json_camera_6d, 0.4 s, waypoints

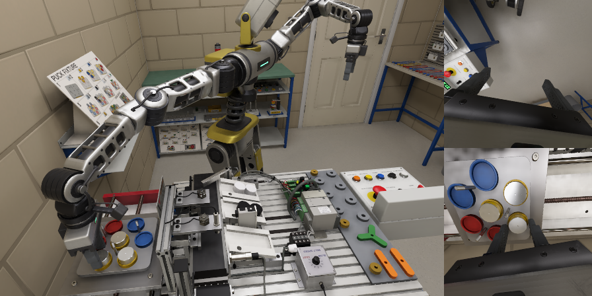R -291 249 597, 4 85 53, 25 50 -83, 44. L 539 -317 1078, 4 85 53, 53 -47 71, 110. Base. Camera 1485, -4 -85 -53
{"right": {"position": [-0.291, 0.249, 0.597], "rotation": [0.966, -0.167, 0.195, 0.254, 0.502, -0.827], "gripper": 0.044}, "left": {"position": [0.539, -0.317, 1.078], "rotation": [-0.849, -0.250, 0.465, 0.526, -0.468, 0.710], "gripper": 0.110}, "base": [0.000, 0.000, 0.000]}

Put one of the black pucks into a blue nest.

{"right": {"position": [-0.289, 0.183, 0.558], "rotation": [0.967, -0.166, 0.196, 0.254, 0.502, -0.827], "gripper": 0.044}, "left": {"position": [0.539, -0.317, 1.078], "rotation": [-0.849, -0.250, 0.465, 0.526, -0.468, 0.710], "gripper": 0.110}, "base": [0.000, 0.000, 0.000]}
